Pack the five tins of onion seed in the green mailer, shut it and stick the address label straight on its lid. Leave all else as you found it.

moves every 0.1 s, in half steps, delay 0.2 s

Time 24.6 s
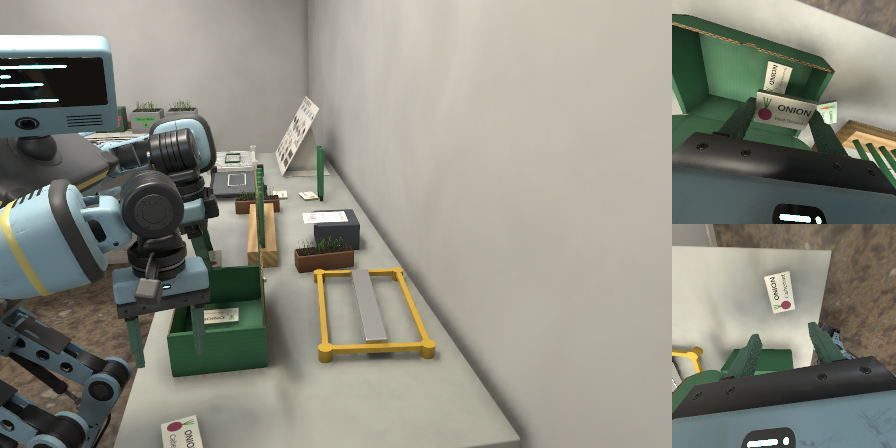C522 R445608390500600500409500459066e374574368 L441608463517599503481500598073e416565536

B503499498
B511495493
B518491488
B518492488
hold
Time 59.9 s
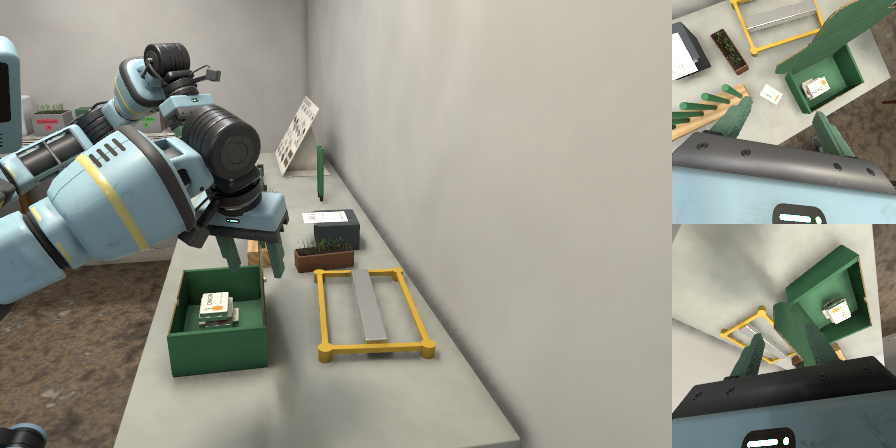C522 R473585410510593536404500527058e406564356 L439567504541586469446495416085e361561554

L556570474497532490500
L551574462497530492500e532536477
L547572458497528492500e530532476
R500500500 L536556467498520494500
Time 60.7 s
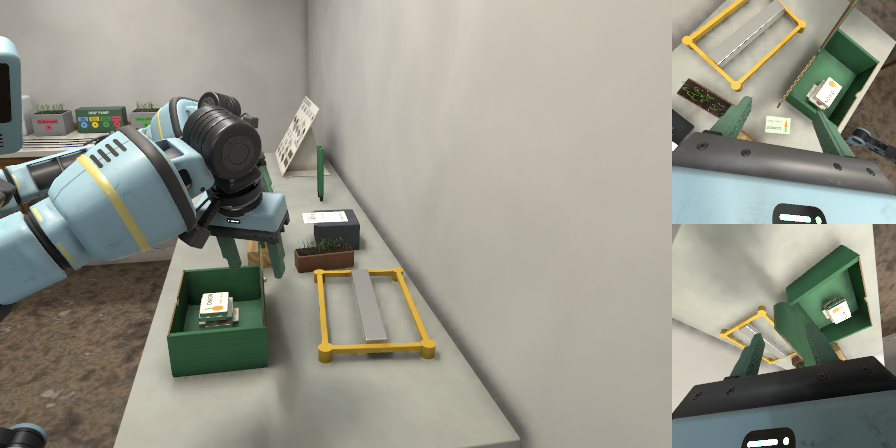C522 R473585410510593536404500527058e406564356 L458590495533581452417500444085e372575546

hold
R505512508 L502514494500500500472
R509524515 L505528486
R512536519500498500500 L510540479500502500500
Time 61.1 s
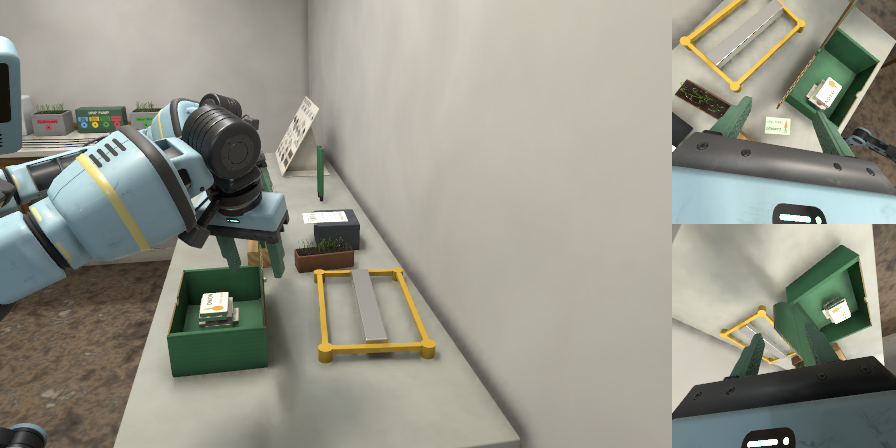C522 R473585411510593536404500527058e406564356 L458590494533581451417500444085e373575546

R510540519 L514542475
R505538516 L514538477
R503528512 L511526485
R500514506 L505514492
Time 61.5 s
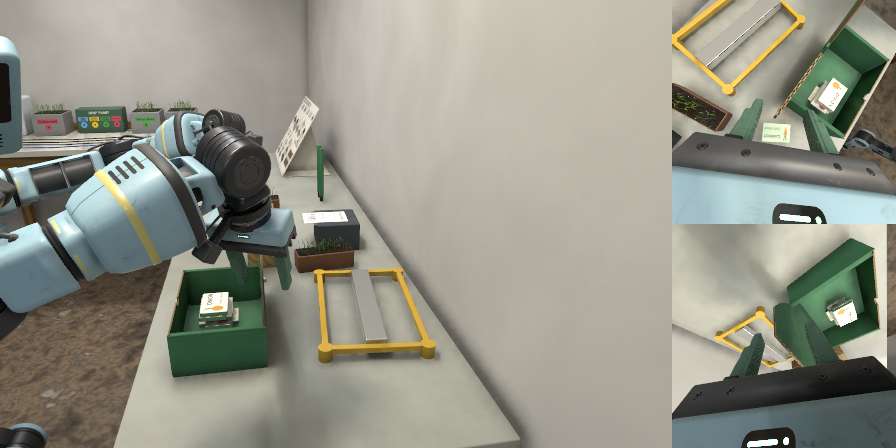C522 R475592415510593536403500526058e407567358 L460599490532581451417500445057e374579544

hold
L500500500
hold
R498500498502500500460 L498500500500500500460
R488500497500502500460 L488500499500498500460
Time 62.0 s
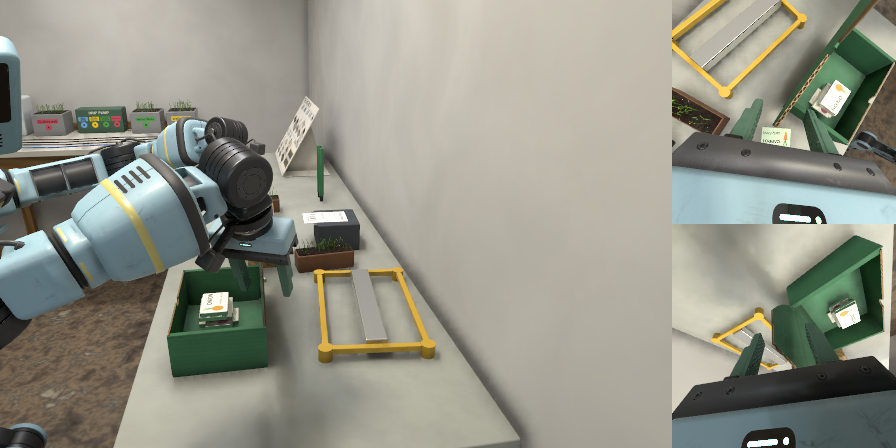C522 R475595416510593536403500526058e408569358 L461601488532581451417500445057e375580543

R478500496500504500460 L476500496500498500460
R474498496500504500468 L472500496500498500466
R474500496500504500500e492492469 L476500496500496500500
R480500500500514500500e490492471 L484500495500486500500
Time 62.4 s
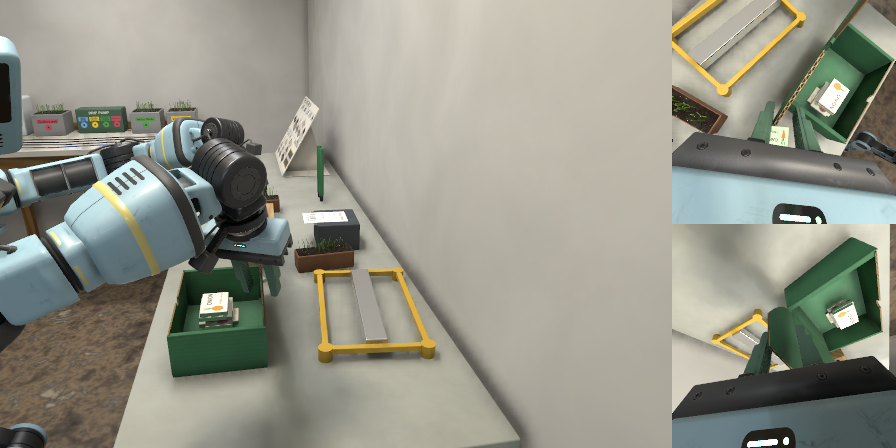C522 R473595415511593536404500528027e407570354 L459602488533581451417500444019e374581545

R488500501500524500500 L488500495500476500500
R490498503500532500500 L489500493498468502500
R488498507500536500500 L489500491498466502500
R487498507500538500500 L489500489500464500500
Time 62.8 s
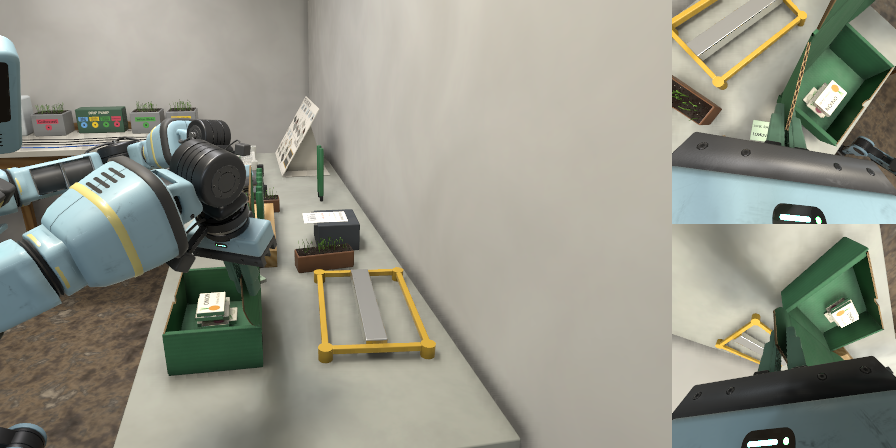C522 R468595415514593535407500537009e405569349 L454602486538581455423501436002e371580549

R489500509500538498500 L491498487500464500500
R489498511500538498500 L491498487500464502500
R489498511500538500500 L493498485500464502500
R489500513500538500500 L493500483500464500500
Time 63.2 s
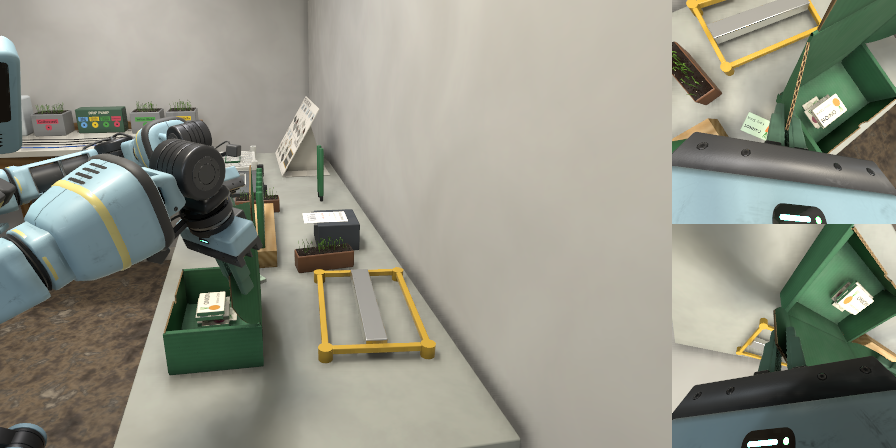C522 R466595416523593529421500561009e404567346 L452602484549580467443501418002e369578551

R489500513502538498500 L493502483500464498500
R489500513502538496500 L493502483500464498500
R489502513502538494500 L493502483500464496500e514480477
R489502513502536494500 L492502481500464494500
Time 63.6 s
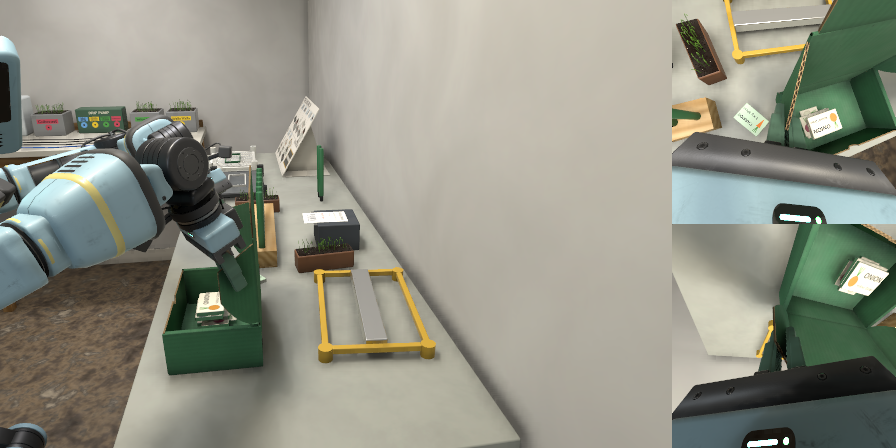C522 R463595419531593522441500581009e403565346 L451602481557580481468501405002e370575549

R487502513503536492500 L493502483499466492500
R485504513503534490500e496484506 L493506483499468490500
R485508513505532486500e496484506 L493508483499468486500
R485508511507530481500 L491510483499472482500
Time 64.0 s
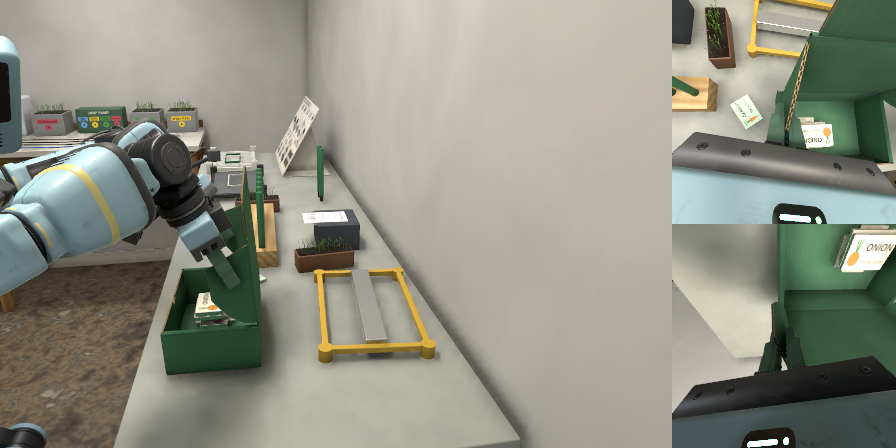C522 R461596421540590514466501594009e403562347 L449602478563577498495501400002e373572544

R485512507508526479500 L491512485500476478500
R482514505508518475500 L489516487502484474500
R480518502508512471500 L487518489504490470500
R480520500508506467500 L485522493506494467500
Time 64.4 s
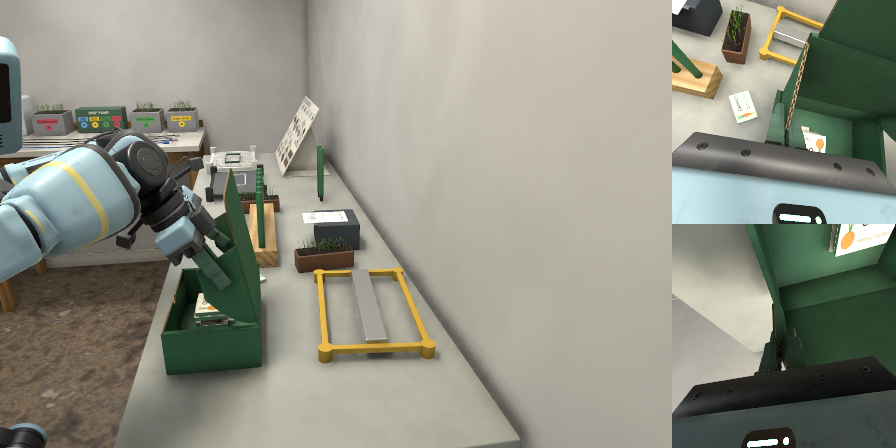C522 R458598424554584508488499599009e402560347 L447604475573568512517499401002e376572539

R480522498507502465500 L486524495508498467500e504518500
R482524497507498465500 L488524497508502467500e502520502
R486522497506496467500 L488524497510504471500e504522498
R488520497502496474500 L490522499508504475500e504516496
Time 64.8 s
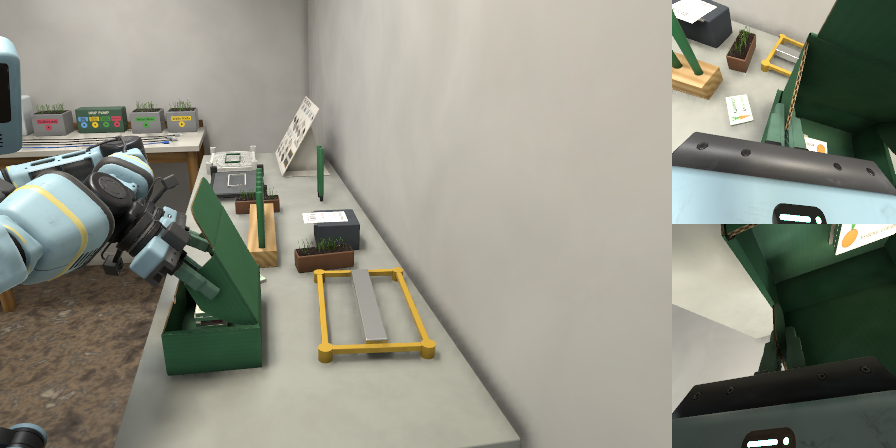C522 R453602423573568508493496600009e401562343 L444608474586547517522496402002e377576539

R492516497500496478500 L494518498508504479500e505494490
R494512498501496486500 L496514498507504487500e503466488
R496506500499496492500 L498508498506504496500e501450486
R498502500500498496500 L500504500504502500500e501464486
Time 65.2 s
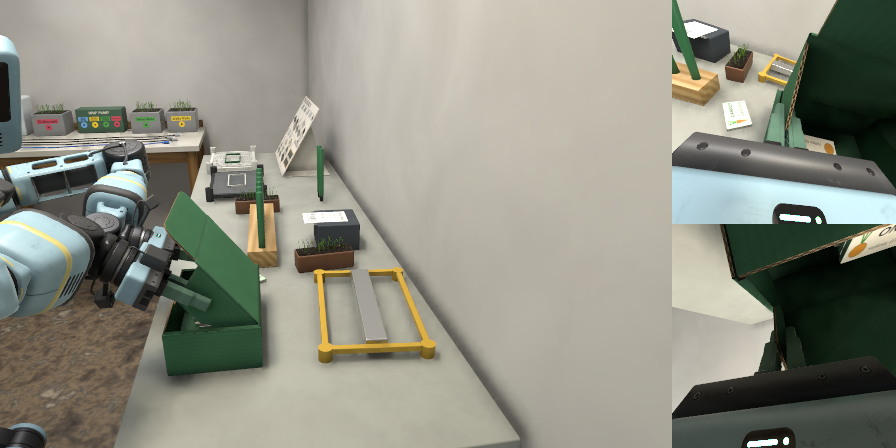C522 R451607422585551511489496599009e402567340 L442612474595527517518497402002e378579539

hold
hold
R500500500500498500540
R500500500500498500540
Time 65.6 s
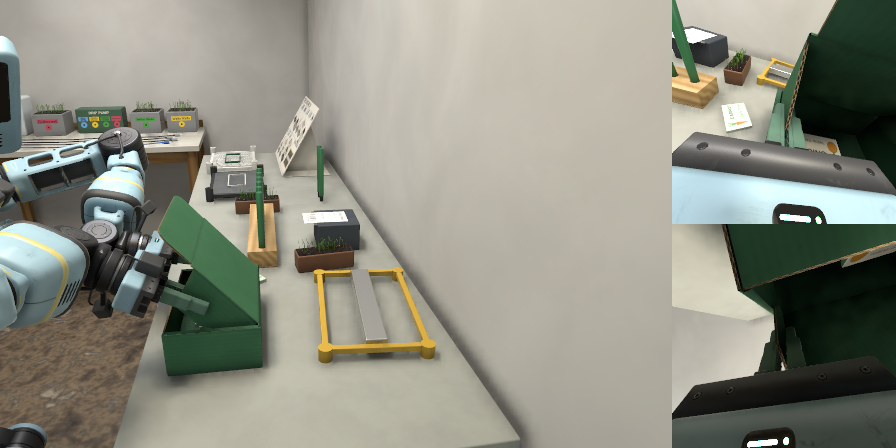C522 R450607422587547513487497599009e402568340 L442613474596524516517498401002e378572537

R500500500500500500540
R502500500500502500537
hold
hold
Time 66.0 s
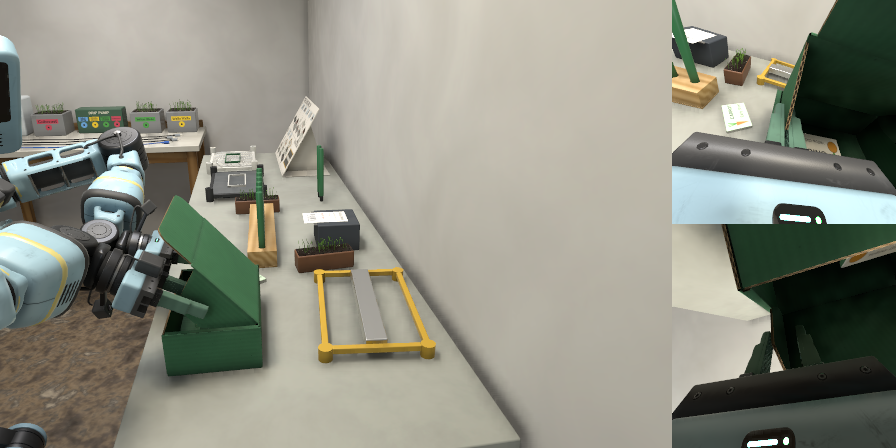C522 R450607422587547513487497599040e402568339 L442613474596524515516498401002e378572537

R496500500
R482490495498498500500
R463476491498496500500e487476489
R444456482494492500500
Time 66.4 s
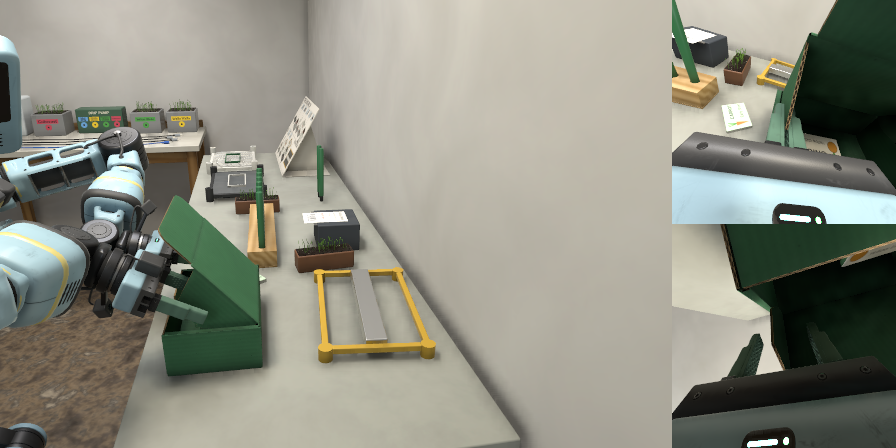C522 R450607422587547513487497599062e402568340 L442613474596524515516498401002e378572537

R438440475488488501500
R449422466482482503500e462476447
R465410461479478508500e463500439
R473408456477476508500e465510442
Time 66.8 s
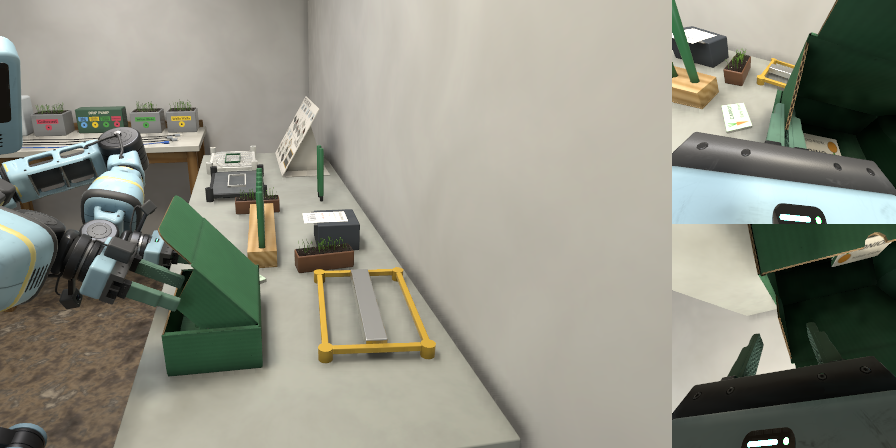C522 R439599419586548516481502598062e397561334 L442613474596524515516498401002e378572537

R475406456475476508500e469502456
R477404458475476508500e478502470
R479406460475476508500e482496479
R485408465475474508500
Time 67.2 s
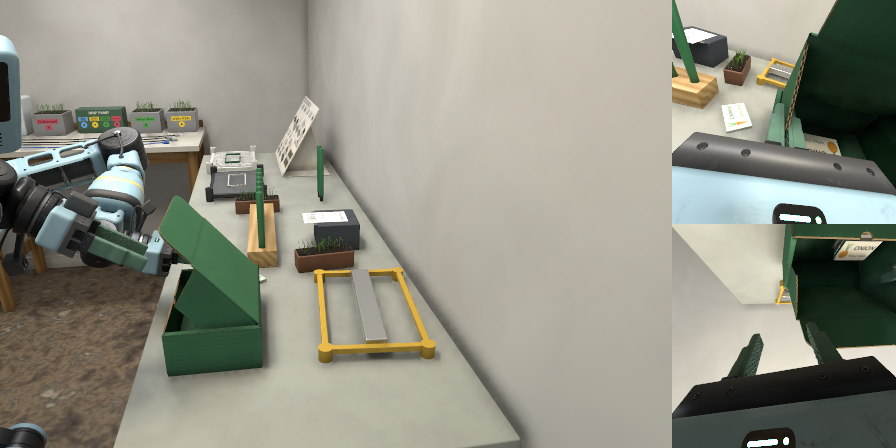C522 R432579410580556521464517592062e389561322 L442613474596524515516498401002e378572537

R490406473474474506500
R501410484474474506500
R514414495475474508500
R529418512475474508500
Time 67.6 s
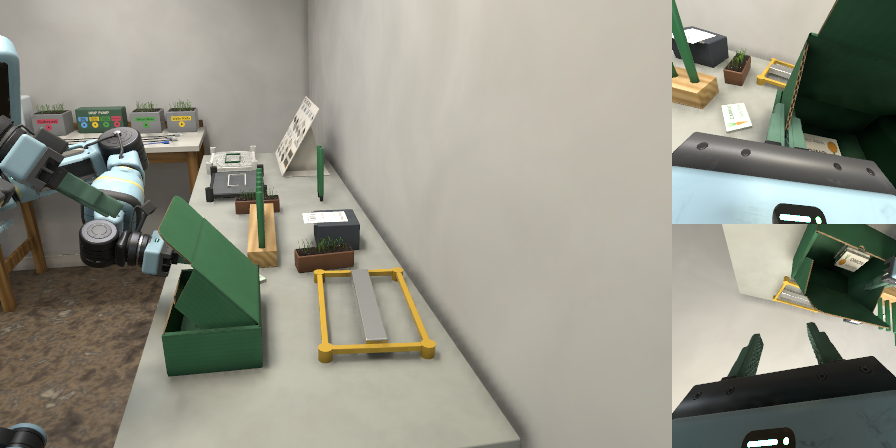C522 R427558403572564525446530579062e386558320 L442613474596524515516498401002e378572537

R542424527474474506500
R549444540474474506500
R548468550475476508500
R542496557475476508500
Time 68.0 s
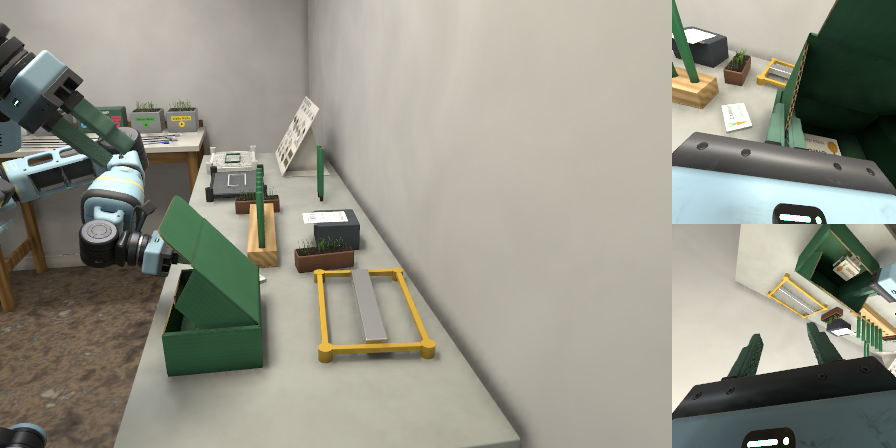C522 R433539404563573526430540559062e389548331 L442613474596524516516498401002e378572537

R535518564476474506500
R529542566476474506500
R523556568474474506500
R517570571476474506500
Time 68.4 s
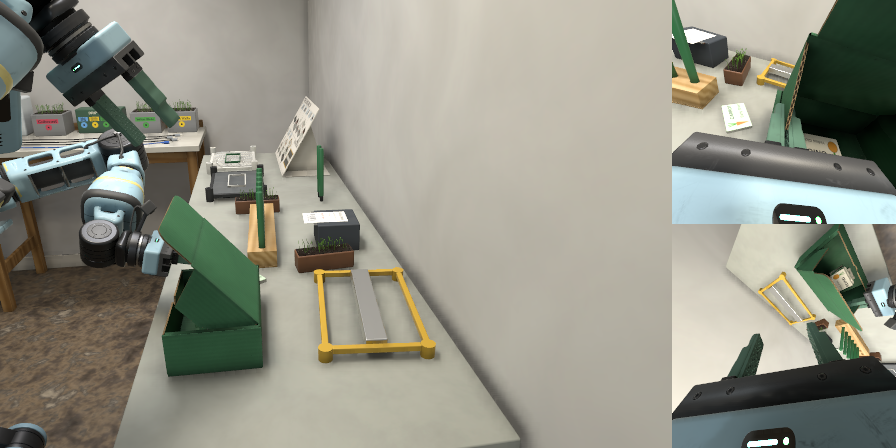C522 R441537417553582522418544536062e393542349 L442613474596524515516498401002e378572537

R515578571476474506500
R514582571477474508500
R512582571477476508500e513516565
R507580566478476506500e509512560
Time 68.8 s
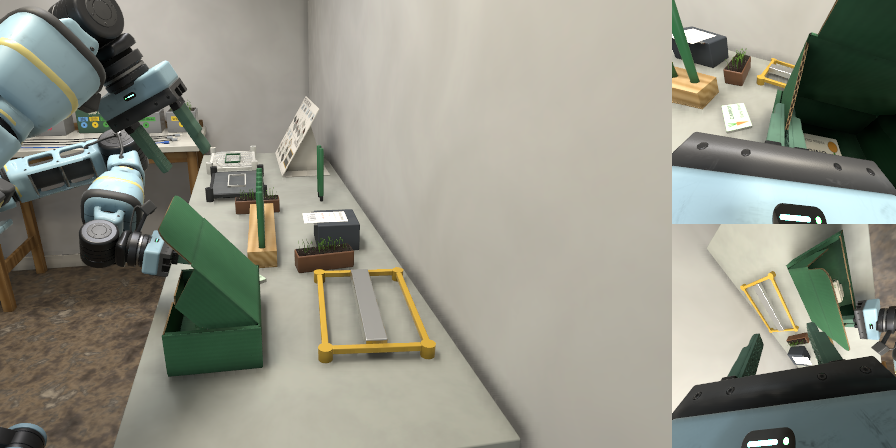C522 R446551432545588516411544511062e399545362 L442613474596524515516498401002e378572537

R498578558480478506500e508518552
R481568534486486503500
R465556511
R463552495500498500500
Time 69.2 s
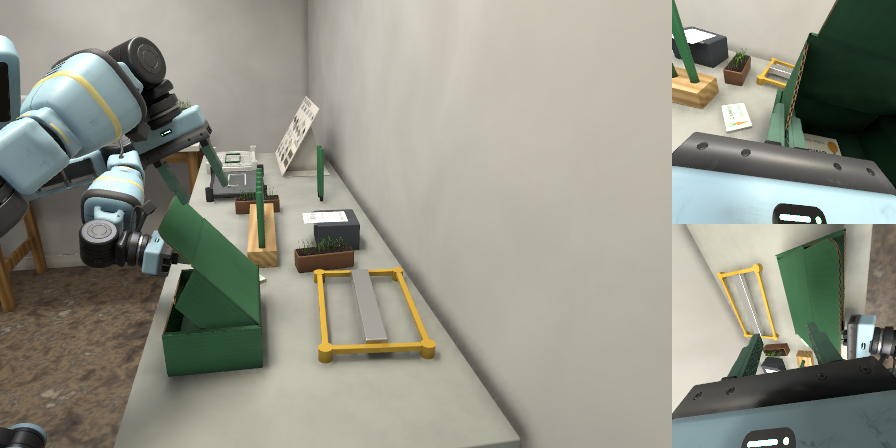C522 R447569446538592508409539488062e401549376 L442613474596524515516498401002e378572537

R471556494
R488568497
R508574499
R526568504
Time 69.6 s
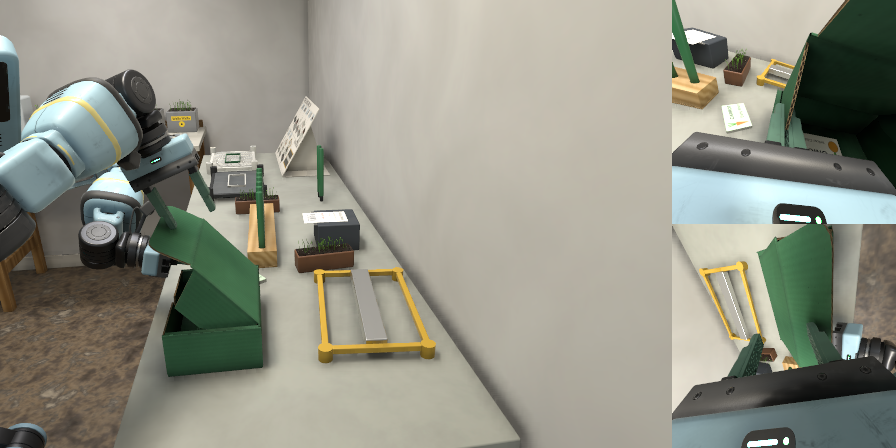C522 R440580447538592507409539484062e403554372 L442613474596523515516498401002e378572536

R537556507500502500500 L500502500500500502500
R539542507500502502500
R537530507500500502500
R524516504
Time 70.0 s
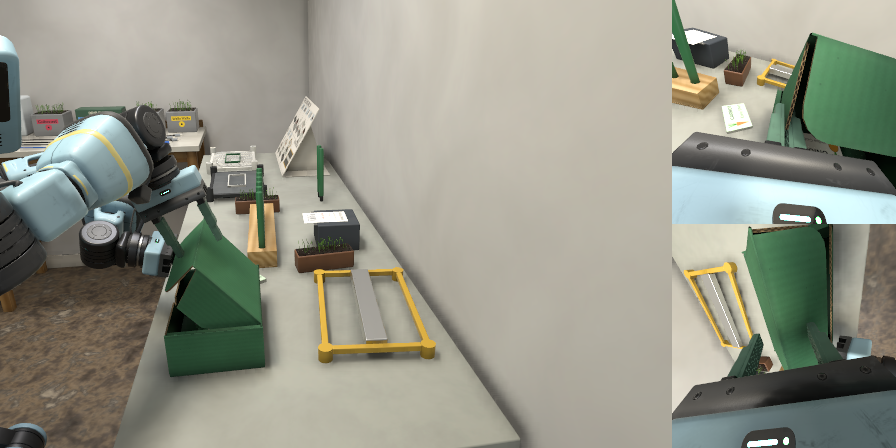C522 R444593448537593506409538484062e406560371 L442613474596523516517499401002e378572536

R512506501
hold
hold
R504502500500502500467
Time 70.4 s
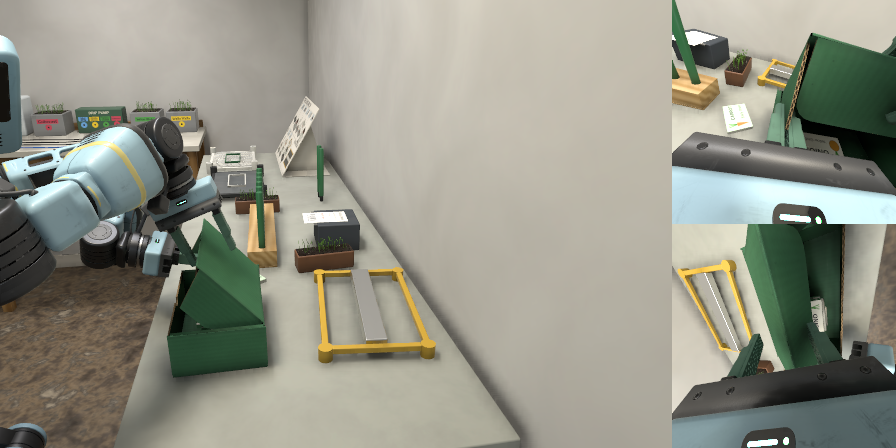C522 R448597449536593506408536484063e407563373 L442613474596524516517500401002e378572536

hold
R504502500500500498500
hold
hold
hold
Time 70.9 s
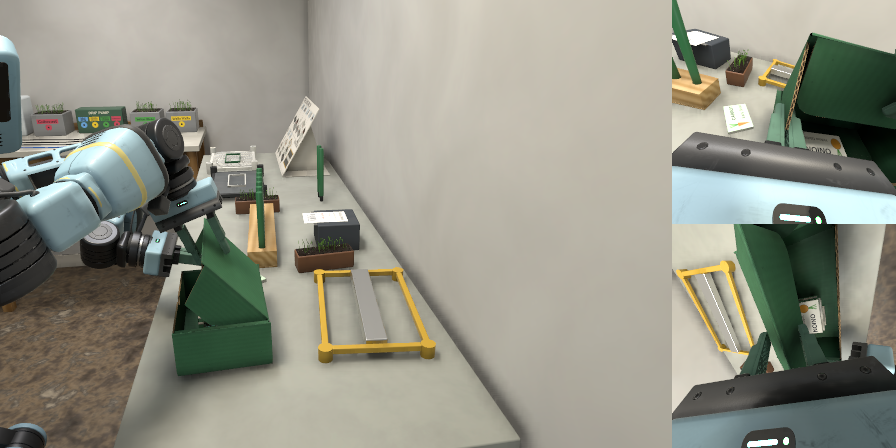C522 R448598449535593506408536484034e407563373 L442613474596524517518499402002e378572536

hold
hold
L500500500500500500500
hold
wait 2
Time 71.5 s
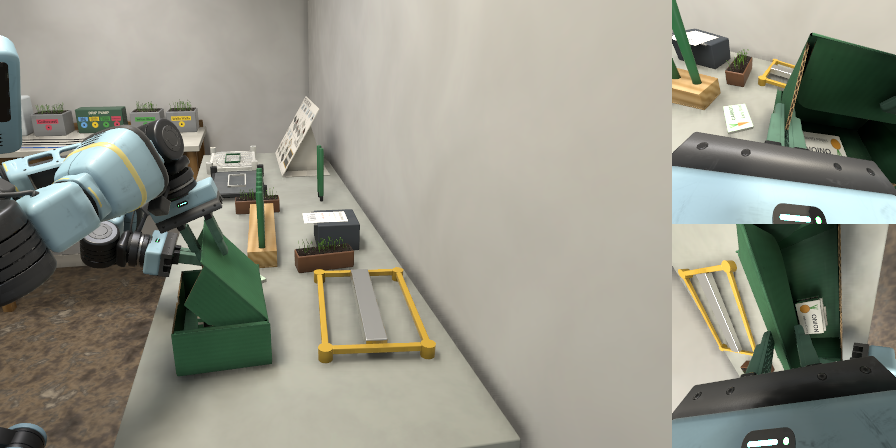C522 R448598448536593506408536484030e407563373 L442613474595524517518500402002e378571536

L500500500500500500500
R502498500
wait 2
L500500500500500500524
hold
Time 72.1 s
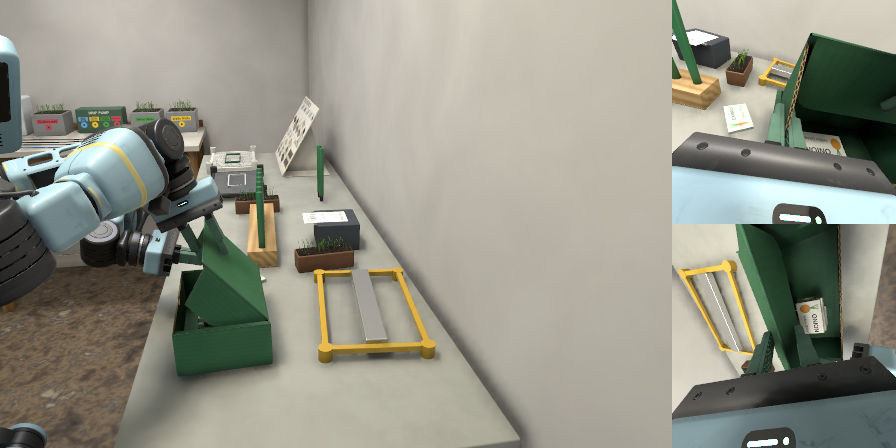C522 R448597448536593506408537484030e407563373 L442613474595525517518500402002e378571536

hold
hold
L496500498
L476498496496504502500
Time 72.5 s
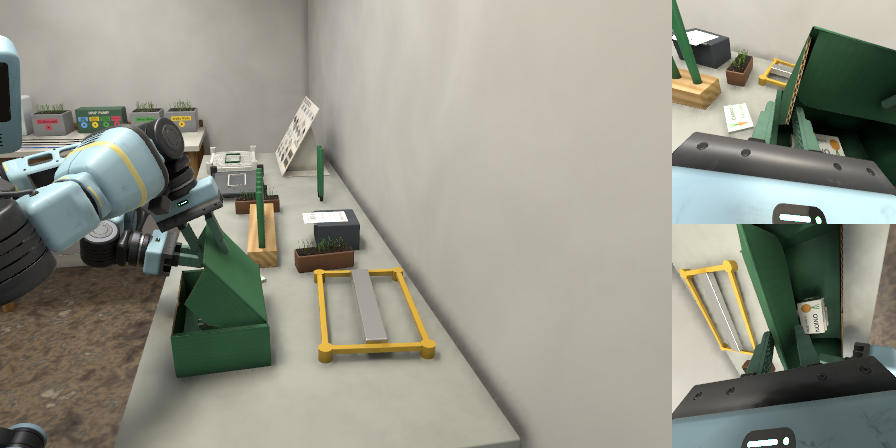C522 R449597448536593506408537484030e407563373 L442613474595525518518500402026e378571536

L453494492497504508500
Re500498500 L431486487497500514500e492480503
R500502500502500498500 L419480488499502516500e490470503
R496506500501500492500 L435472509509506515500
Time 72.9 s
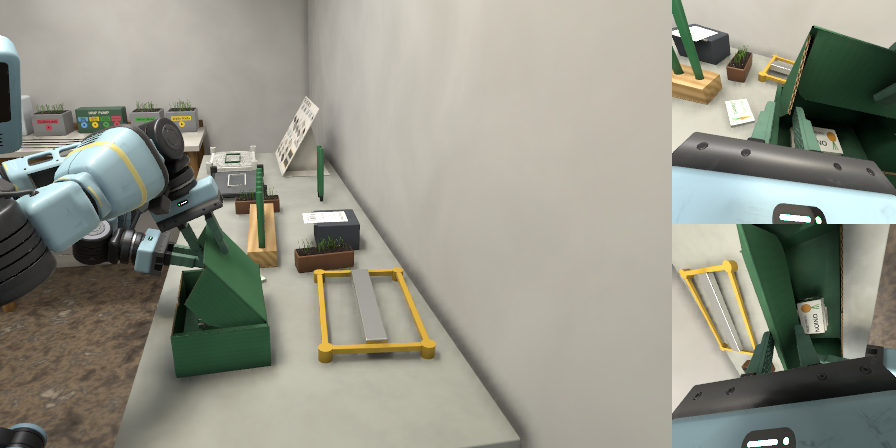C522 R449597448536593506408537484030e407563373 L437612474595528515516499401026e377571537

R490514499503500486500 L460466531519512515500
R484522499504502476500 L486466549525516514500
R482526497506502469500 L504470558527516510500
R482530499508500467500 L513476561527518508500
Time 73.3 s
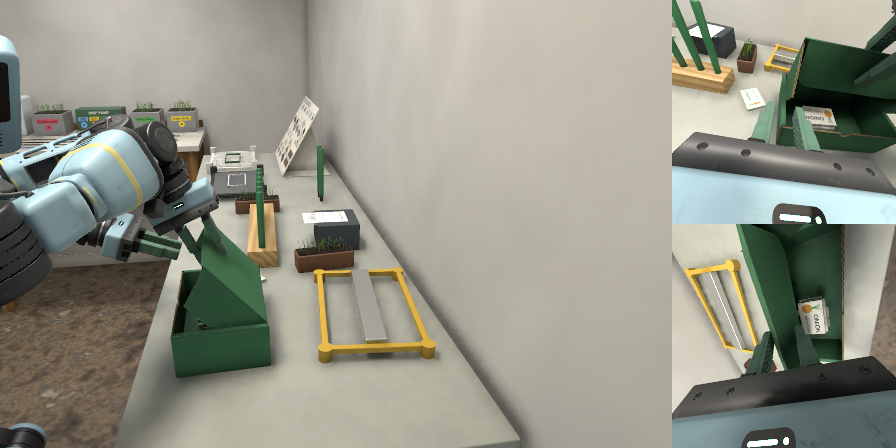C522 R448598448542591507411542484031e407563371 L423607475592537513511507401026e372563542

R482534497507498465500 L515480563529518510500e435510567
R482536499505500465500 L515480565529518510500e437530565
R484534499506500469500 L517484567529518510500e438532557
R486530501505498484500 L517488565529518508500e443530546
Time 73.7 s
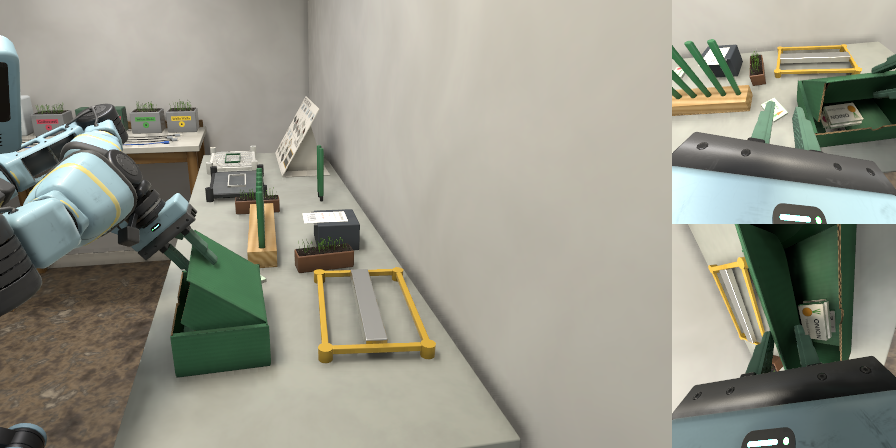C522 R444604448563577511424564487031e407564365 L425601488590542509497528404026e358561556

R490526499502500500500 L517492559529518508500e451524536
R492518499497500518500 L516498555529518508500
R492510499494500531500 L516504547527516506500
R494504498493500535500 L513510533520512504500e481520513
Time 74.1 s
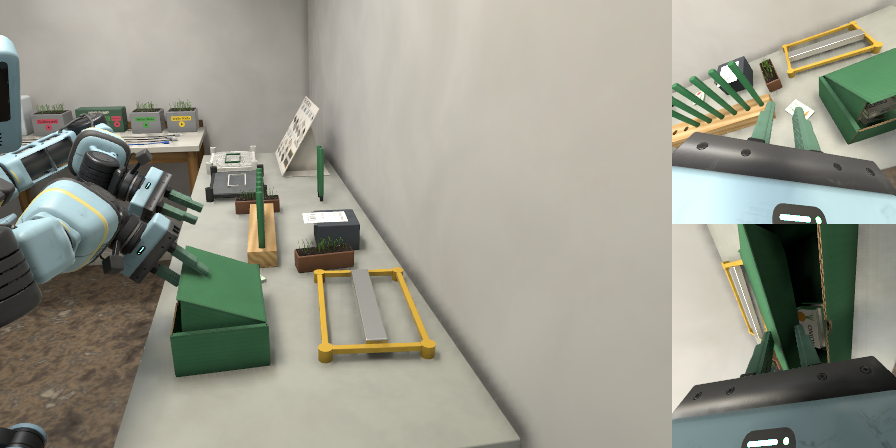C522 R441610447573567513434574489031e408567364 L429598502588546507482547414026e346567567

R496502498494500533500 L510514519512508505500e493522509
R496500500496500526500 L505510510e496512504
R498500500497500518500 L502504502502500500500
R498500500499500510500
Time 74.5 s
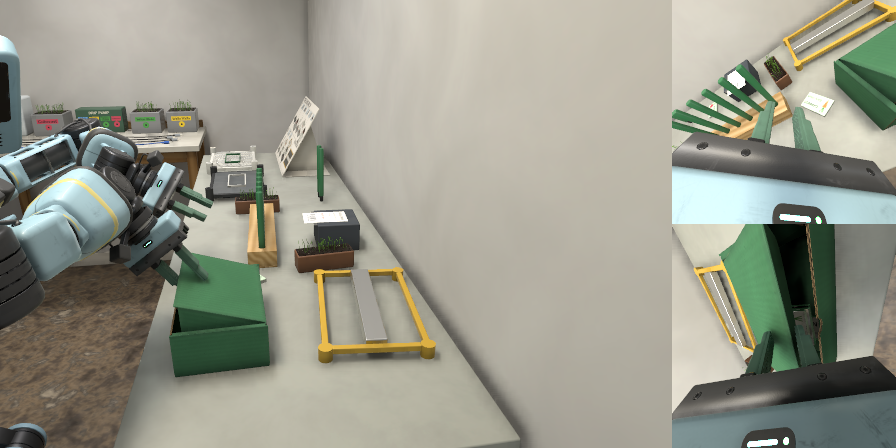C522 R440611447556582510419557486031e408567365 L431600510587549506472559424026e341571570

L500500498
hold
hold
R490504497497500516533
